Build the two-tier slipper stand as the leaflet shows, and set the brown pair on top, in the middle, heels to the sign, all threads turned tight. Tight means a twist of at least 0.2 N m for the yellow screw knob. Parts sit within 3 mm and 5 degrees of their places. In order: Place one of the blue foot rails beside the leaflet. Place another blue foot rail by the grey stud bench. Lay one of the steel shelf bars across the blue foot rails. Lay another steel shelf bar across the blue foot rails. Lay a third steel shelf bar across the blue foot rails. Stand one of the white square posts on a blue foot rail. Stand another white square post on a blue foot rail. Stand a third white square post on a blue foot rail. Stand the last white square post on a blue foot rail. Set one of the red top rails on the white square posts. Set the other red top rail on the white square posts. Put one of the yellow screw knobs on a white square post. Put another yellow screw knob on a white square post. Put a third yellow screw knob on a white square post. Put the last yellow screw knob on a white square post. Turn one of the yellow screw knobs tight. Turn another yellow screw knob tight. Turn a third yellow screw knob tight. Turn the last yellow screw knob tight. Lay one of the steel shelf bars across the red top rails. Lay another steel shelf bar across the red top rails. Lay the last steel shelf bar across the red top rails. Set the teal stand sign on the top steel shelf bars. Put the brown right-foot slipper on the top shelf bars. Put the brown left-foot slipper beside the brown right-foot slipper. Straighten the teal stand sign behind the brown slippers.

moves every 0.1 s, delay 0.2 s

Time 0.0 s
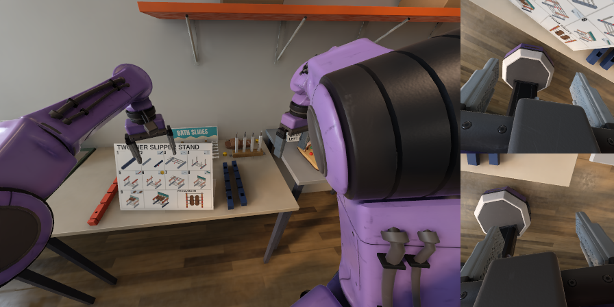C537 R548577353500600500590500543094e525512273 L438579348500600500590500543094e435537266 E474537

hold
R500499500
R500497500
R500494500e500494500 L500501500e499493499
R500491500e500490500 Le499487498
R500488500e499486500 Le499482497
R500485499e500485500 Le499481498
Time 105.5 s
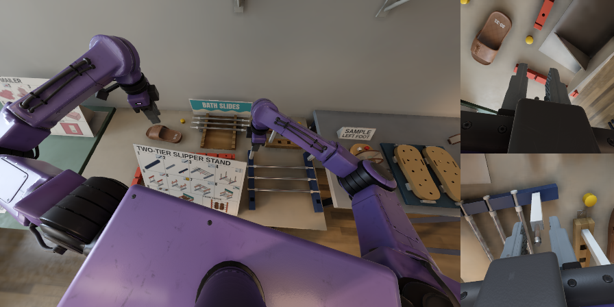C563 R525645335500600501503499600031e589596281 L431609341500600500522500402026e373573284 E517563

R540474535499502500500e504484503
R546485540e502489502
R548497541500502500503e498497502
R548507541e494500504
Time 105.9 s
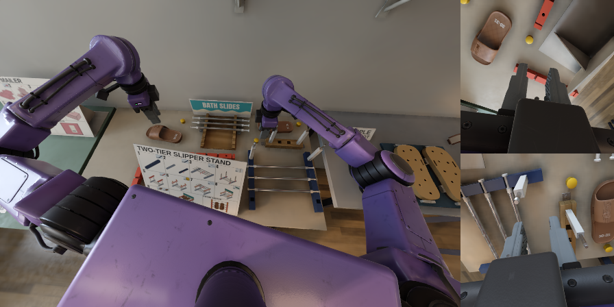C563 R535632344500600500504500600031e591589283 L431609341500600500522500402026e373573284 E517563

R540518534e492505503
R527528522e492511501
R513528511
R505519504
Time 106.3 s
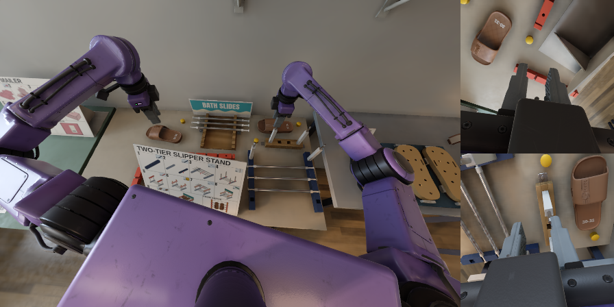C563 R550635357499600500506500600034e589590283 L431609341500600500522500402026e373573284 E517563

hold
hold
hold
hold
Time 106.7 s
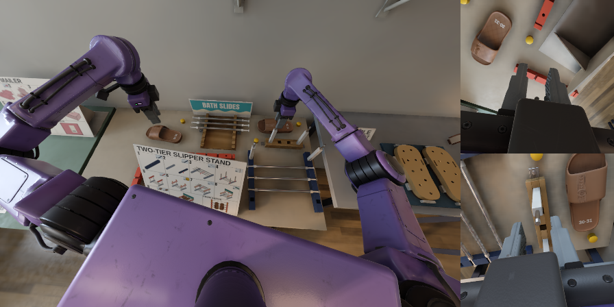C563 R553641359500600500506500600034e588592283 L431609341500600500522500402026e373573284 E517563

R500515500500501500500
R501529500500502500500
R501543500e492518498
R501547500e490521497
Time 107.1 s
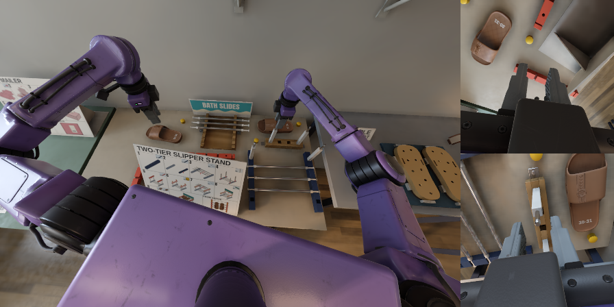C563 R553643359500600500507500600034e587593283 L431609341500600500522500402026e373573284 E517563

R500544500
R499536500
R500522500
hold
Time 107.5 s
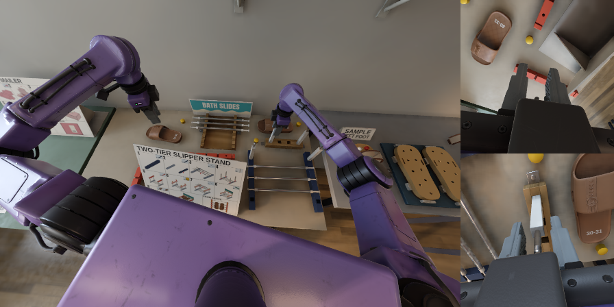C563 R553658359500600500508500600034e584599281 L431609341500600500522500402026e373573283 E517563

R500503500
hold
hold
hold
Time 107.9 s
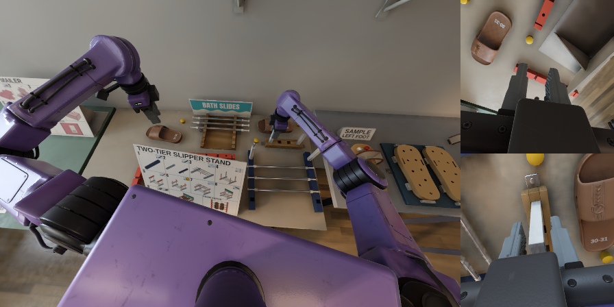C563 R553662359500600500508500600034e584600281 L431609341500600500522500402026e373573284 E517563

R500499500500500500466
hold
hold
hold
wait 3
